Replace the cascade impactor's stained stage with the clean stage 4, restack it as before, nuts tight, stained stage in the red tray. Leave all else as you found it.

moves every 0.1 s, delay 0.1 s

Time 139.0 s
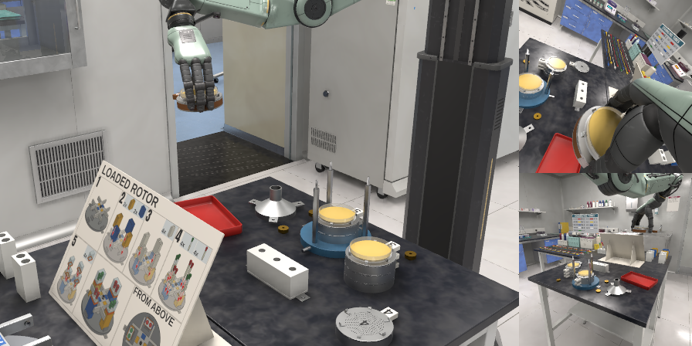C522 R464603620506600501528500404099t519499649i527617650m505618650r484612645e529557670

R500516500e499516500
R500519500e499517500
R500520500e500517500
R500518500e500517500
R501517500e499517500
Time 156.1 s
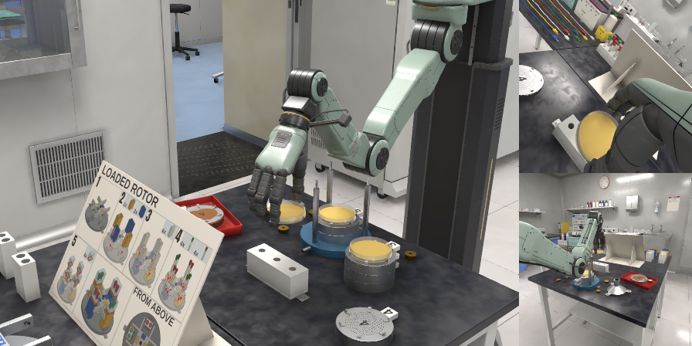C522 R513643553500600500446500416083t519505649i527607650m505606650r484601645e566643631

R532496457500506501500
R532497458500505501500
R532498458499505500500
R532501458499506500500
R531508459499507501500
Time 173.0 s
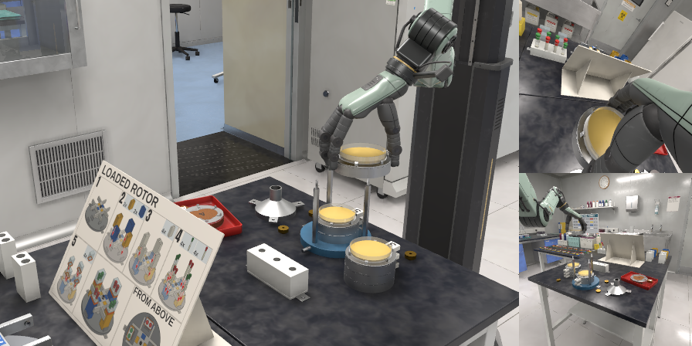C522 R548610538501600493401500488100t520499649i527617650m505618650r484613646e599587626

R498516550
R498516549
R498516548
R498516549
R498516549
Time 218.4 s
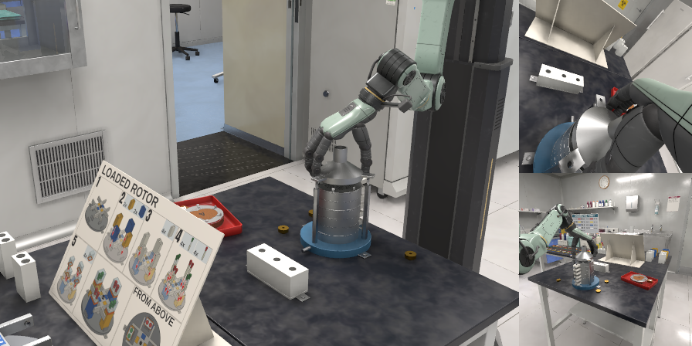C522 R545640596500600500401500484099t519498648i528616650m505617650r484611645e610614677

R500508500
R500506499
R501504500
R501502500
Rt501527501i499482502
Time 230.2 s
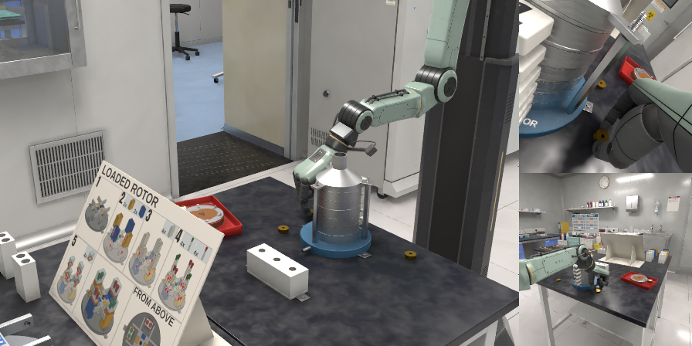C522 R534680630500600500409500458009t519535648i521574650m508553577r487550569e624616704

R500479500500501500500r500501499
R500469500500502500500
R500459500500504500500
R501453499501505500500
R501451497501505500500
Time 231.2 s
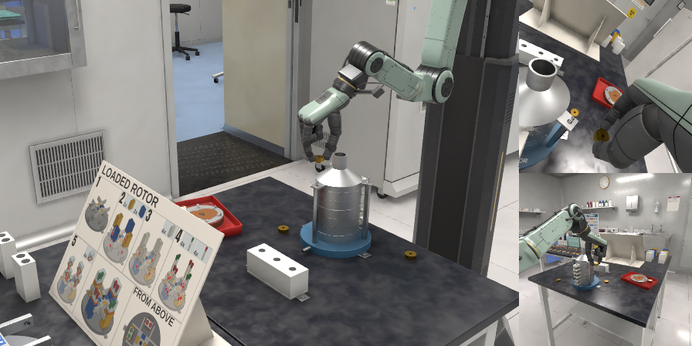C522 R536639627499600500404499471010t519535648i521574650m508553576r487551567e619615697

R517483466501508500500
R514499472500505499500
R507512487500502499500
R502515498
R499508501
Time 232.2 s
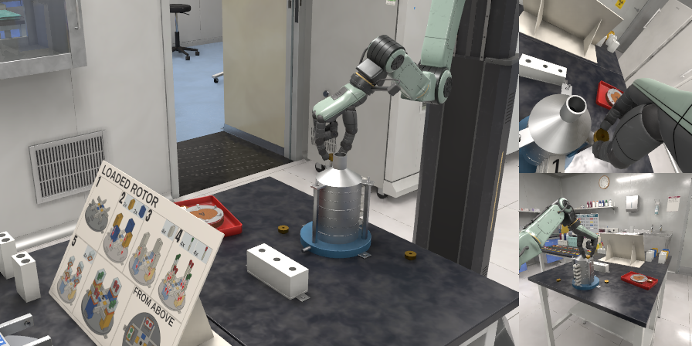C522 R542635614500600500401500483010t519535648i521574650m508553576r487551567e616613688

R498499501
R497499501499501500500t502512497m500501500
R498500501
R499502500500500500500
R500503500
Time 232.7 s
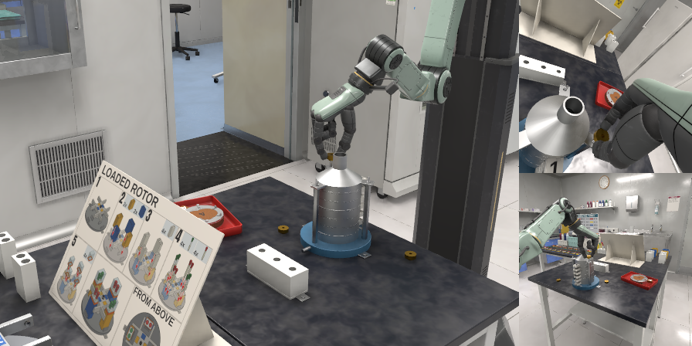C522 R541635614500600499401500484010t520535648i521574650m508554576r487551567e616613688

R500504500
R500505500
R500505500
R501504500
R500504500
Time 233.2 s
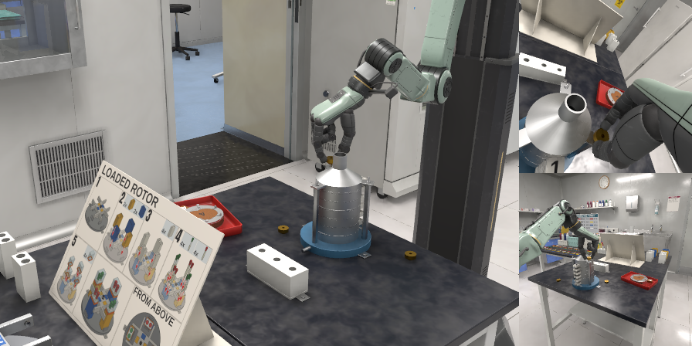C522 R541638614500600500401500484010t520535648i521574650m508554576r487551567e616613689

R500502500
hold
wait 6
R502500500t501506499i501495499
R502500502t501500500i500499500
R500500511t500499500i500500499
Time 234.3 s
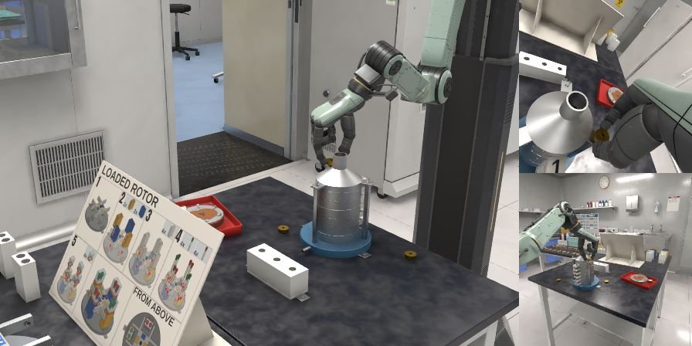C522 R541639614500600500401500484010t520536648i521575650m508554576r487551567e617613689

R496500520t500498500i500500499
R485501516
R478500503t499497500i499504500m500500502r500499502
R495500489t500497500i499505500m500498505r500499506
R514500478t500498500m500498509r500499508
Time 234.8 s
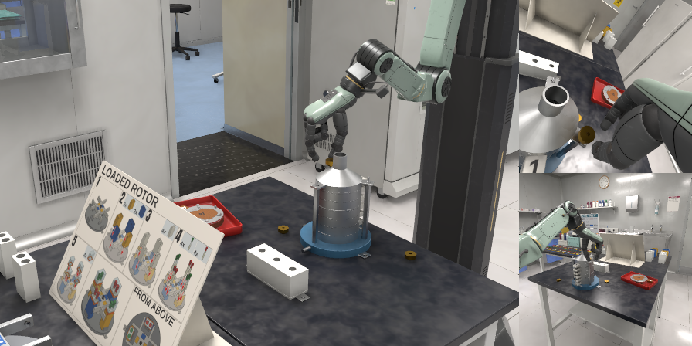C522 R536639620500600499401500483013t520533648i521577650m508554576r487551568e616613691

R504498471r500499507
R489497470t506501501m500500506r500499504
R512498484t507507500m500500503r500499502
R541500503t504510499
R527501516t500503499m500500501r500499501
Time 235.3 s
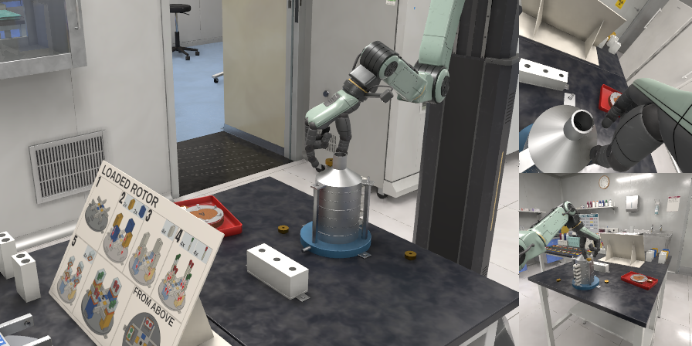C522 R540638608500600500401500484018t520529649i520581650m508552587r487549577e614611684

R498501523t499500500m500500502r500500502
R500502529t498499500r500500502
R510504535i498498500
R487503520i499489499
R459500499i501488499
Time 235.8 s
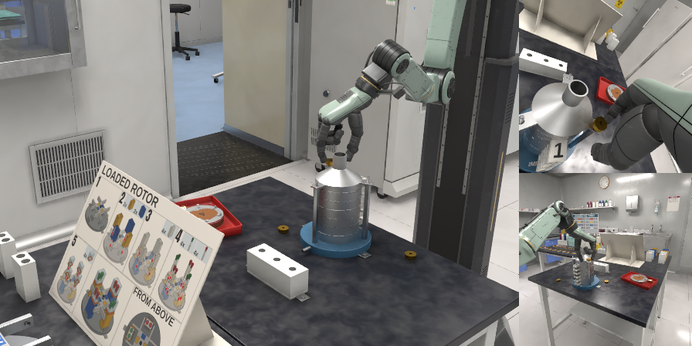C522 R546639620500600499401500483020t520531649i519589651m508552589r487549579e622615695

R475499483i500497500
R504501475501500500500i500501500
R501499471
R489495472t505503500
R513496485t507509499
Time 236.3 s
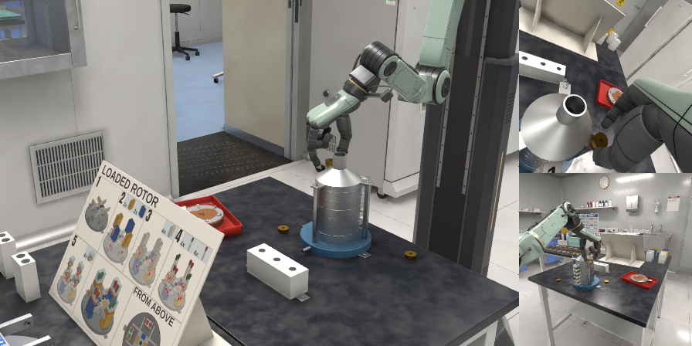C522 R538639612501600500401501483024t514523649i520581650m508552589r487549579e614612686

R542500502t504512499
R527503516t501504500m500500501
R497502523t499500500
R500502529t498498500
R511503534
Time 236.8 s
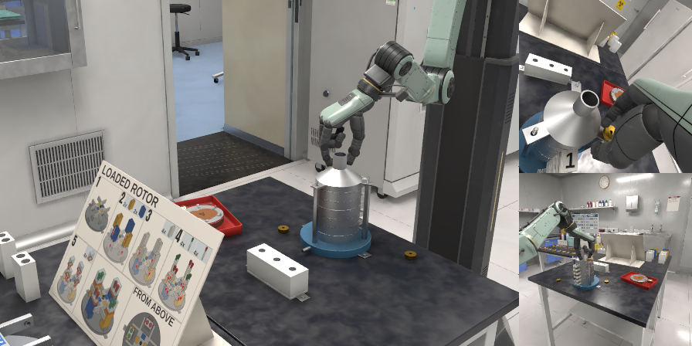C522 R545638613499600499402499483016t521533649i521584651m508552590r487549579e618613690

R488502520i499489499
R459500499i501489498
R475500483i500497499
R504501475i500501500
R501499472
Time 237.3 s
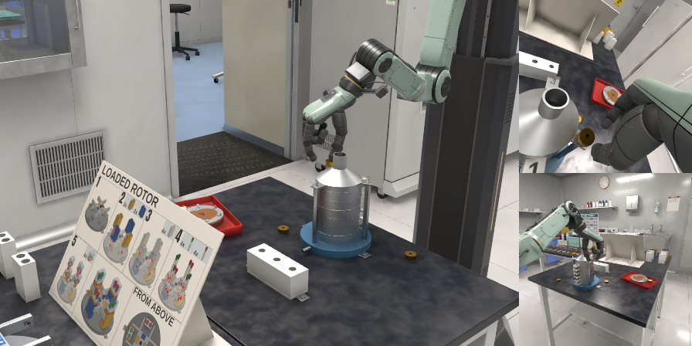C522 R537639618501600500401500483016t519531649i520579649m508552590r487549579e616613690

R489495472t505503500
R513496485t507509499
R542500502t504512499
R527503516t501504500
R497502523t499500500
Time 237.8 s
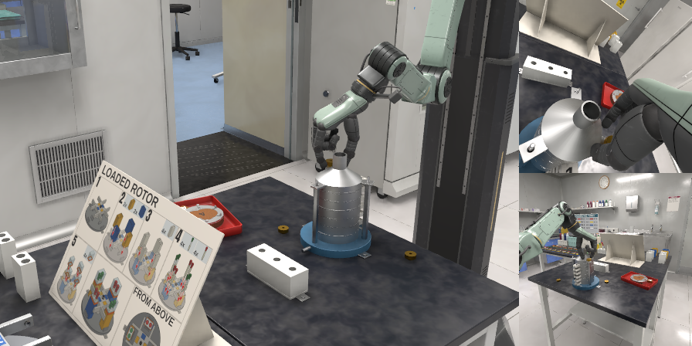C522 R545638609500600500401500483016t521532649i520581650m508552590r487549579e617612687

R500502529t498498500
R511503534
R488502520i499489499
R459500499i501489499
R474500483i500497500
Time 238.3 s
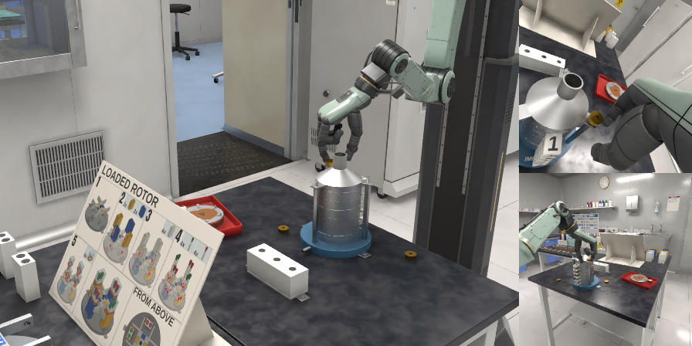C522 R544639621500600499401500483017t520531649i520583650m508552590r487549579e620615695

R504501475i500501500
R502499472
R489496472t506503500
R513497485t507510499
R543500502t504512499
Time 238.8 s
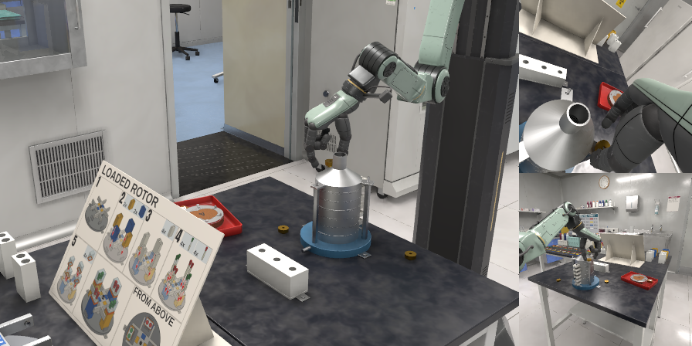C522 R537638609500600500401500483025t518522650i520581650m508552590r487549579e613611684

R527502516t500504500
R497501523t499500500
R500502529t498498500
R512504534
R488503520i499490498
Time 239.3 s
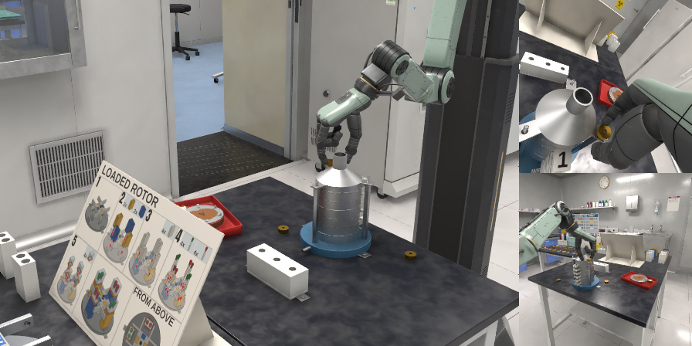C522 R545638616499600499401499483020t520532649i520590651m508552590r487549579e619614692

R459500499i501489498
R474500483i500497500
R504502475i500500501
R501499471
R489495472t506503500i500501500
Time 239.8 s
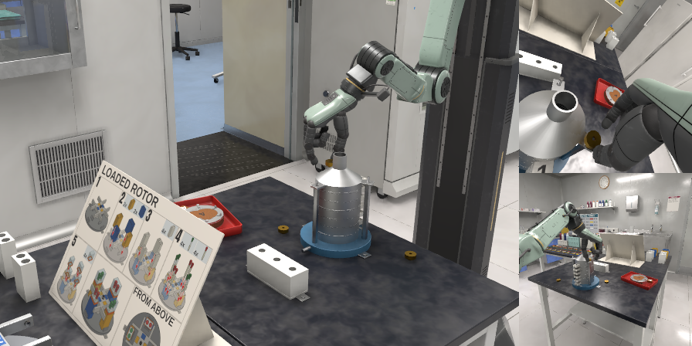C522 R538640615501600500401501483019t515528649i520580650m508552590r487549579e616613689

R514496485t507510499
R543500503t504513499
R527502516t501504500
R497502523t499500500
R500503529t498498500
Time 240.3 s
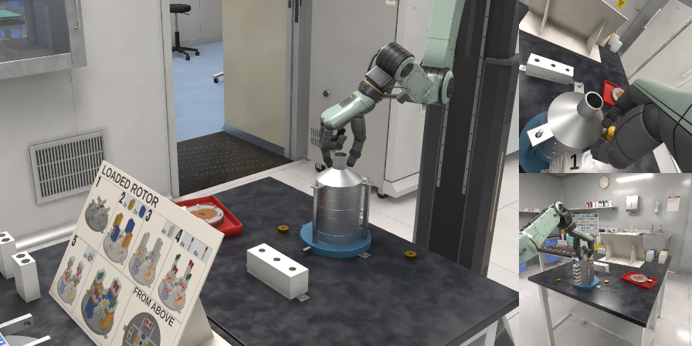C522 R546638611499600500401499483014t521533649i521581650m508552590r487549579e618613689

R512505534
R488505519i499491499
R459501499i501490498
R475499483i500498499
R505501476
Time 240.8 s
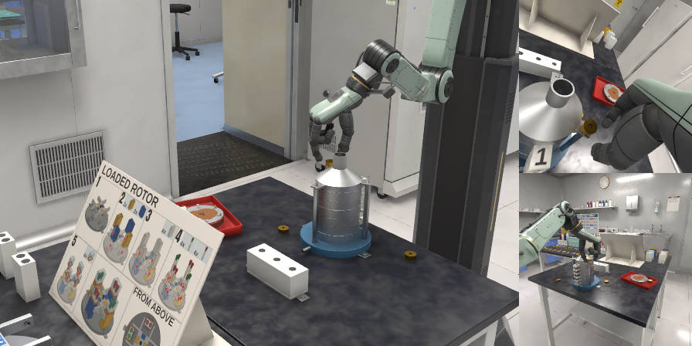C522 R538639620500600499401500483016t520531649i520581650m508552590r487549579e617614692

R502499472i500501501
R490497471t507502500
R514498484t509509499
R542501502t506512499
R526503516t501503500
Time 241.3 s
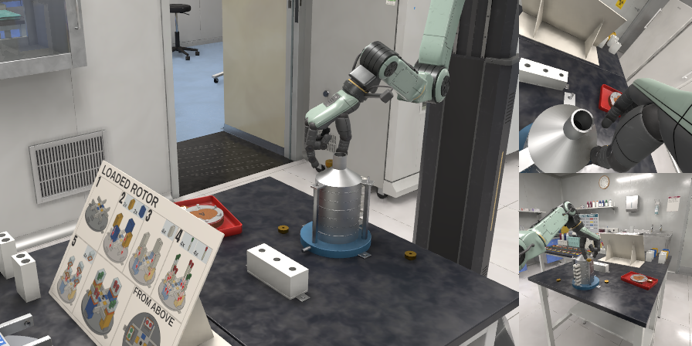C522 R540638608500600500401500483018t520529649i520581650m508552590r487549579e614611684

R498502523t498500500
R501502529
R514504534
R501504520t499499500i499491498
R479501499i501489498
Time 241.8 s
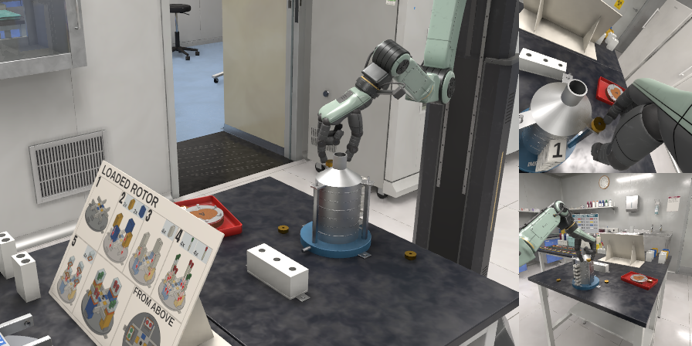C522 R547639620499600499401499483020t520532648i519589651m508552590r487549579e622615695

R481500483i500498499
R496501477
R503501485
Ri500501501
R502498501
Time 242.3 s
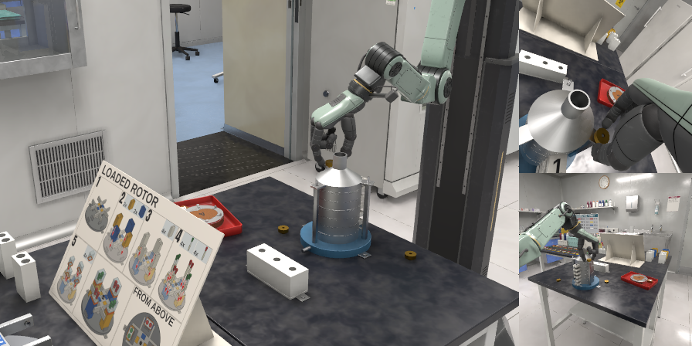C522 R542640614500600500401500483016t519531648i520580649m508552590r487549579e617613689

hold
R499501500
R498501507
R496500514
R491500511
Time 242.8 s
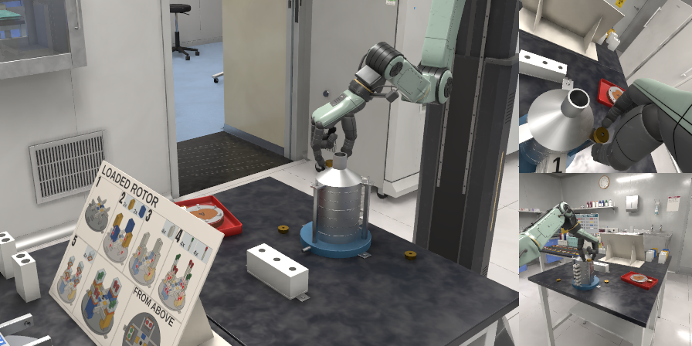C522 R542639615500600500401500483016t519531648i520581650m508552590r487549579e617613690

R487499502
R495500492
R506501485
R502499481t502501500
R496497481
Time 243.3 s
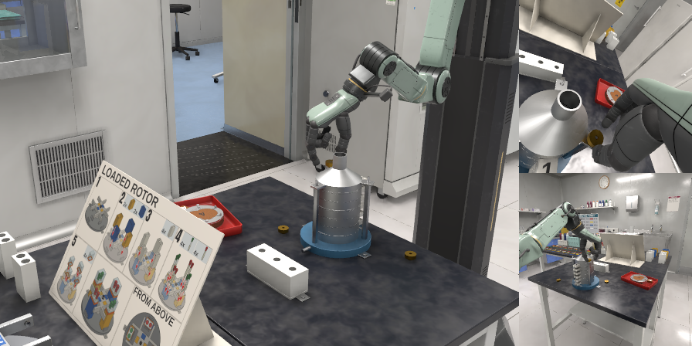C522 R539640615500600500401500483018t517529649i520581650m508552590r487549579e616613689

R510498490t504505500
R526499501t504507500
R517501510t501503500
R500501515t499500500
R499502520
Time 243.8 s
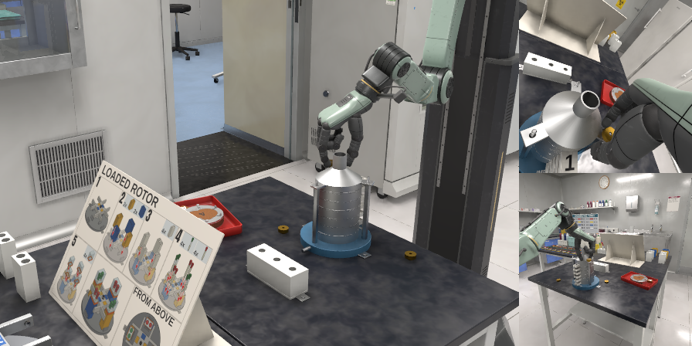C522 R545639612499600500401499483016t521532649i521583651m508552590r487549579e618613689

R505503522i499496499
R497502512i500492498
R486500499i500490498
R489499489i500493499
R498501485i500499500
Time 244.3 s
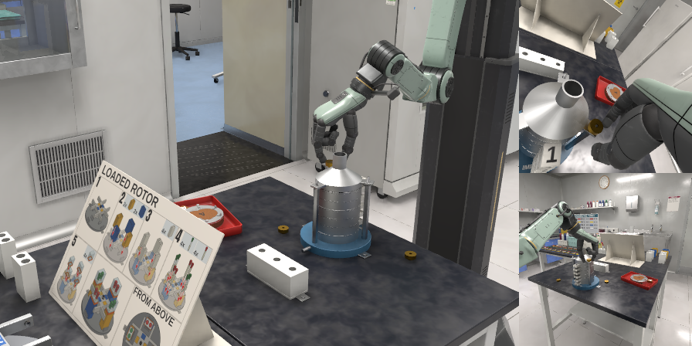C522 R542639618500600499401500483016t519532649i520581650m508552590r487549579e618614692

R501501490i500502501
R502500498
hold
hold
R498500505
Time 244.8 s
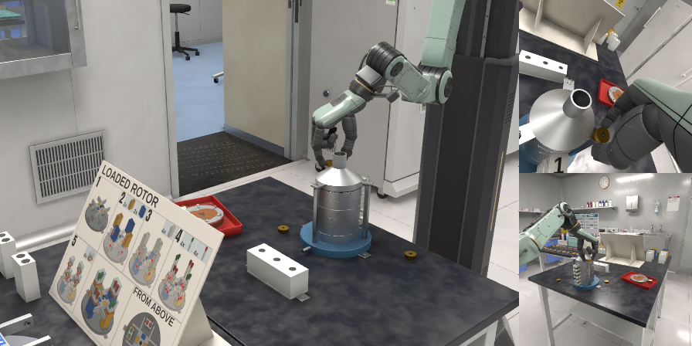C522 R542639614500600500401500483016t519532649i520581650m508552590r487549579e617613689

R497500510
R493500508
R490500503
R495500495
R503501488
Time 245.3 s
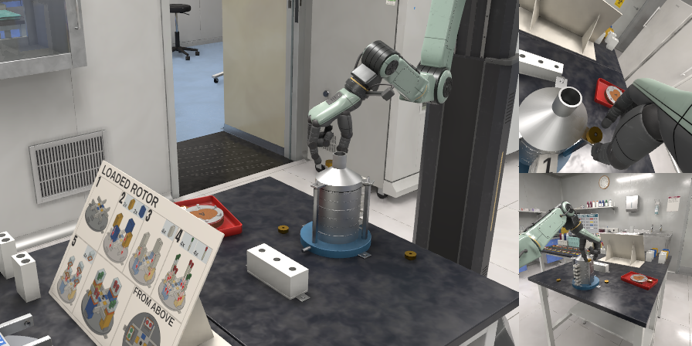C522 R539639617500600500401500483016t519531649i520581650m508552590r487549579e617613690

R502499484
R499498486
R509499493t502503499
R519500501t502503499
R513500508t501501500
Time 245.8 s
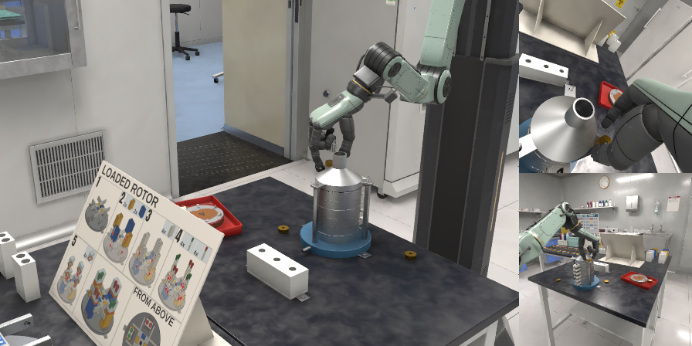C522 R541639611500600500401500483017t519531649i520581650m508552590r487549579e616612687

R501501512
R499502516
R501502517t499500500i499496499
R496501510i499494498
R490500500i500492498
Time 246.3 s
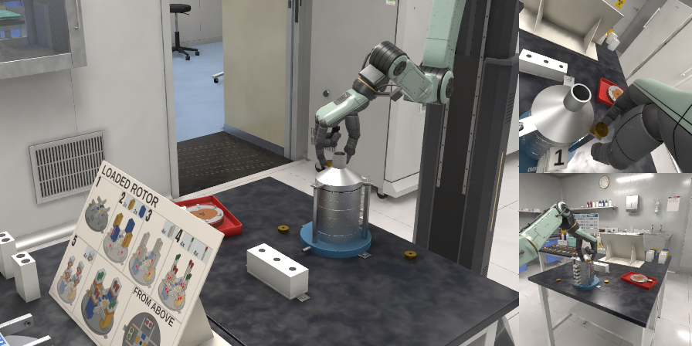C522 R544639617500600500401500483018t520532649i520586651m508552590r487549579e619614692

R493500491
R499500489i500499500
R502500493i499502501
hold
Ri500501500
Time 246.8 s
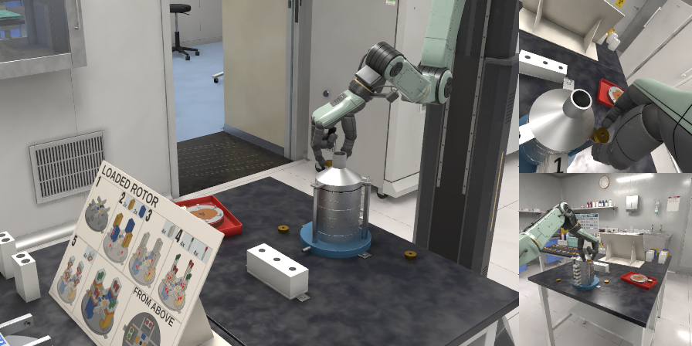C522 R542639614500600500401500483015t519532649i520580650m508552590r487549579e617613689

hold
hold
hold
R499501500
hold
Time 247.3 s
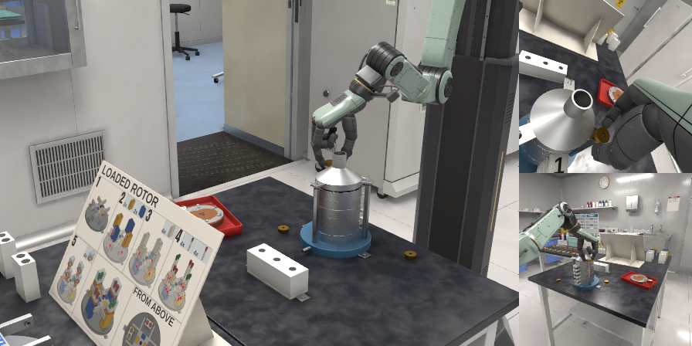C522 R542639614500600500401500483016t519532649i520581650m508552590r487549579e617613689

hold
hold
R500487499500499500500t500496500i499504500
R501473498500497500500t500495500
R508462492501489501500i499504500
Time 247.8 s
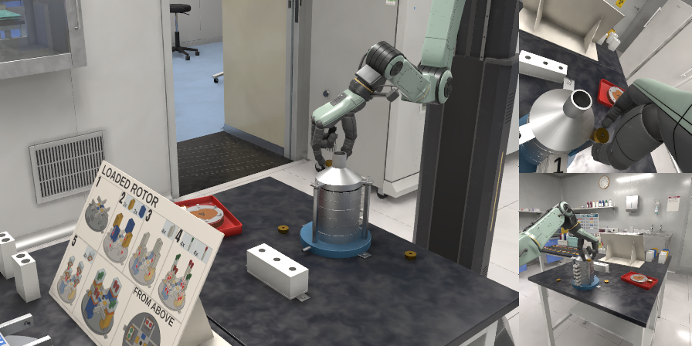C522 R542637614500600500401500483017t519531649i520582650m508552590r487549579e617613689

R518459484502481501500
R532472472502478501500
R542490462502479501500
R546507459502482500500
R545516459501484500500
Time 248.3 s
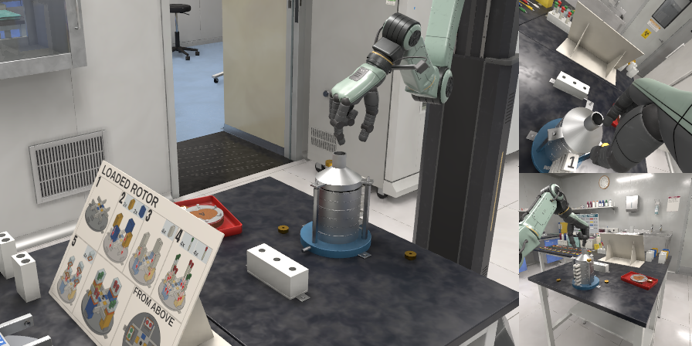C522 R555622603497600502412498453023t519527649i519586650m508552590r487549579e616611683

R543524461500483500500
R541531463500482500500
R537539468501482500500
R532547472501482500500
R524555479500481501500
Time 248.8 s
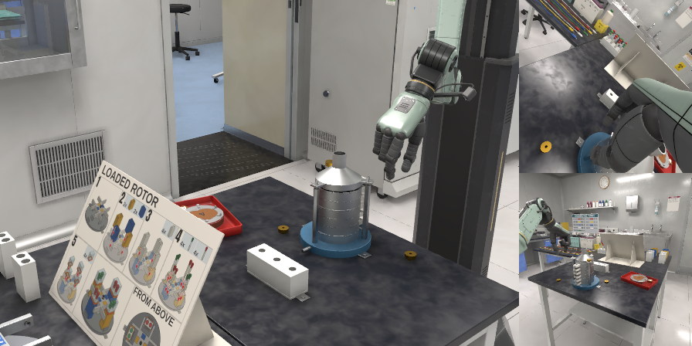C522 R578636582495600504432500427023t519527649i519586650m508552590r487549579e622611680

R516560486500481501500
R509559494499484500500
R504555498499486500500
R501544500499489500500
R500530501499493500500
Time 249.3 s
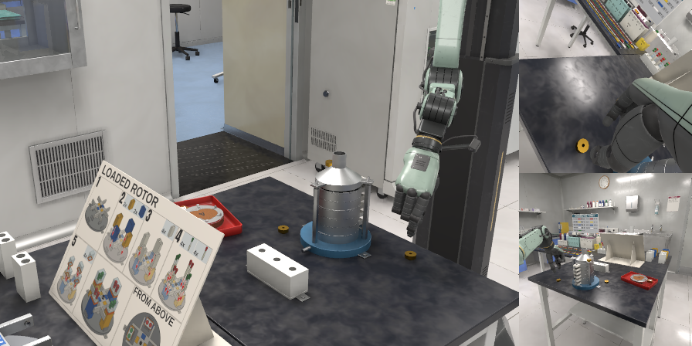C522 R586666575492600504459500409023t519527649i519586650m508552590r487549579e624613684

R500516502
hold
hold
R499500500
R499502500
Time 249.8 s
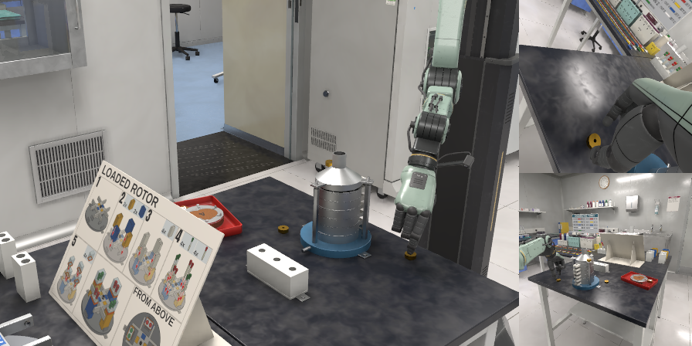C522 R586674575492600503465500406023t519527649i519586650m508552590r487549579e624613685

R499507501500499500500
R499512503
R499512502
R499510501
R499508500500500500500
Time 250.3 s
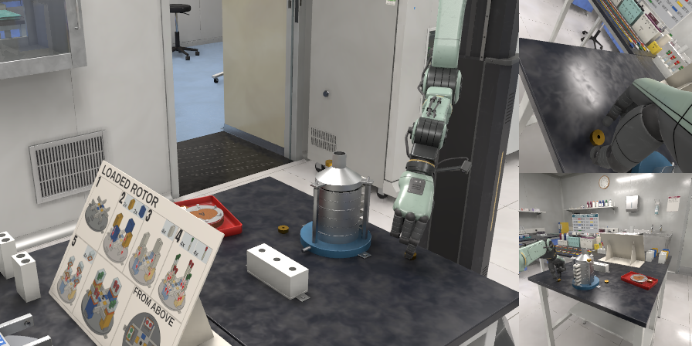C522 R585678576492600503466500406023t519527649i519586650m508552590r487549579e623613685

R500507500
R501504500
hold
hold
hold
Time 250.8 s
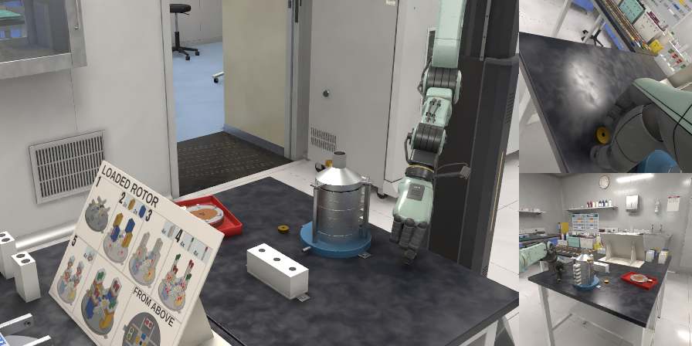C522 R585681576492600503465500406023t519527649i519586650m508552590r487549579e623613685

Rt500503500i500498500
Rt500506500i500495500
Rt500506500
Rt500505500i500495500
Rt500504500i500495500
Rt500504500i501495500
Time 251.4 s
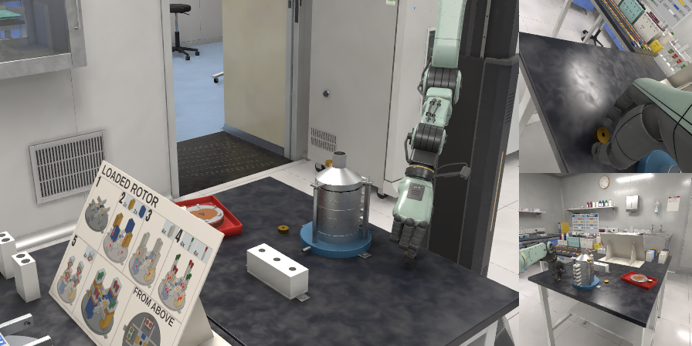C522 R585681576492600503466500406014t519533649i520581650m508552590r487549579e623613685

Rt500504500i501495500
Rt500501500i501495500
Rt500503499i500497499m500500499
Rt501507498i501493498m500500497r500500498
Rt501512497i501490497m500499496r500500496
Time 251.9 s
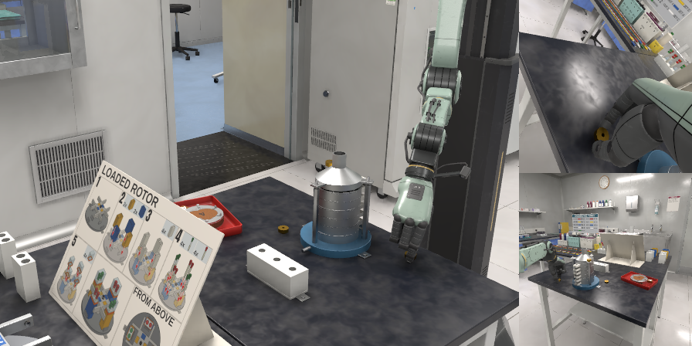C522 R585681576492600503466500406010t519535649i521577651m508552590r487549579e623613685

Rm500500496
Rt501511497i502488497m500500496r500500497
Rt501511497m500500496r500500497
Rm500500496r500500497
Rm500500496r500501497
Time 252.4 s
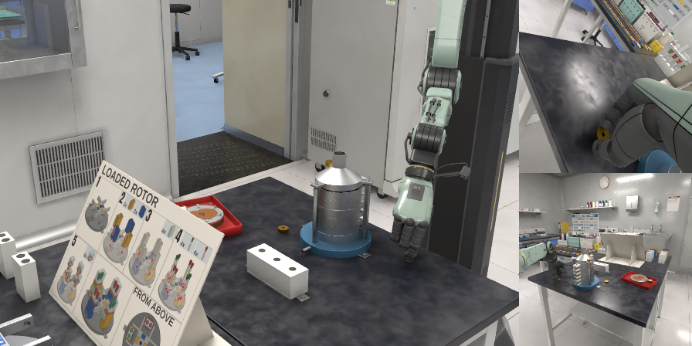C522 R585681576492600503466500406008t520537648i521576650m508552583r487549574e623613685

Rm500500496r500501497
hold
Rm500501497r500501497
hold
R500500500
